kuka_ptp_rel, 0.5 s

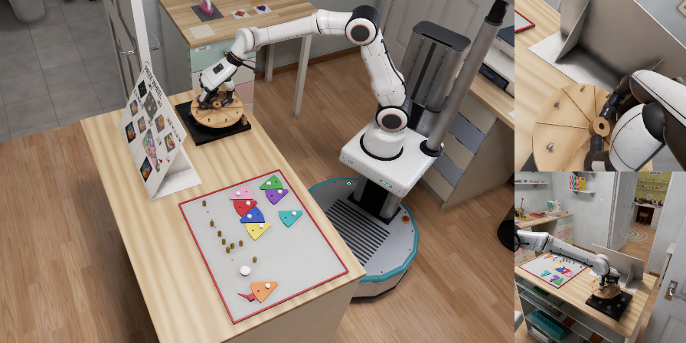R joints 68 25 92 29 49 -84, 417 -561 103, 3 -1 -100, 92 -39 3, 15, tips 25 40 155, 25 89 157, 9 64 89, -14 61 79, -31 59 72. Torso joints 464. Base. Camera 1360 394 1267, -52 -40 -75, -65 75 5

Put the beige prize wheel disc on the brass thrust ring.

PTP_REL {A1 3.07, A2 5.98, A3 -6.94, A4 -0.68, A5 3.00, A6 -2.97}
GRIP(0.3)
